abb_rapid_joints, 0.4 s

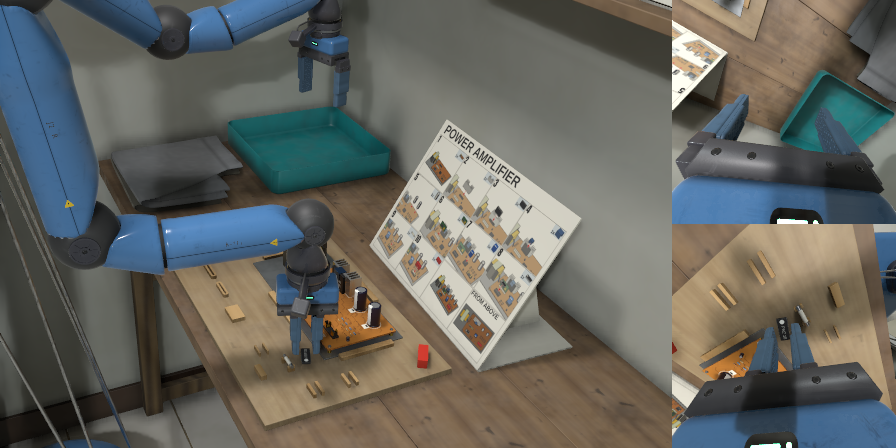R joints 11 1 92 0 -93 -80, 438 -283 44, 0 0 -100, -94 35 0, 22. L joints -3 47 63 0 -110 20, 680 187 276, 0 0 -100, -29 96 0, 94. Torso joints 784. Base. Camera -13 -1243 870, 40 77 -49, 90 -44 4
T_ROB_R: MoveAbsJ [10.6,1.2,92.2,-0.1,-93.2,-80.4], vmax, fine, tool0;
T_ROB_R: g_MoveTo 21.8;
T_ROB_L: MoveAbsJ [-2.7,46.7,63.4,0.0,-110.0,19.8], vmax, fine, tool0;
T_ROB_L: g_MoveTo 94.0;
Set_torso [783.7];
Set_base [0.0,0.0,0.0];

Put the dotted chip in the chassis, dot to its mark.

T_ROB_R: MoveAbsJ [10.6,1.4,89.2,-0.1,-90.5,-79.8], vmax, fine, tool0;
T_ROB_L: MoveAbsJ [-2.7,46.6,63.5,0.1,-110.0,19.8], vmax, fine, tool0;
